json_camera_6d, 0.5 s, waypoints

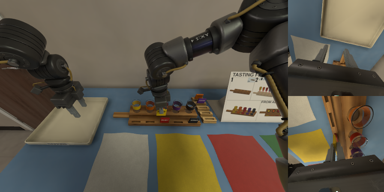R 89 75 501, 18 72 66, 1 -68 74, 7. L -291 62 439, 0 73 68, 1 -68 73, 51. Base. Head 0 43. Camera 1346, 0 -73 -68
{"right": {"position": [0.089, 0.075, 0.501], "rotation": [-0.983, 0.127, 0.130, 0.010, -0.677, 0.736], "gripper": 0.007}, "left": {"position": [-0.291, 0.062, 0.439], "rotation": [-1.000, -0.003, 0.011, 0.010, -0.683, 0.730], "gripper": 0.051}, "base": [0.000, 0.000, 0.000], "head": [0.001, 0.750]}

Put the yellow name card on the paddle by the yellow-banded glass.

{"right": {"position": [-0.038, 0.081, 0.507], "rotation": [-0.984, 0.125, 0.128, 0.009, -0.678, 0.735], "gripper": 0.005}, "left": {"position": [-0.291, 0.062, 0.439], "rotation": [-1.000, -0.003, 0.011, 0.010, -0.683, 0.730], "gripper": 0.051}, "base": [0.000, 0.000, 0.000], "head": [-0.002, 0.750]}
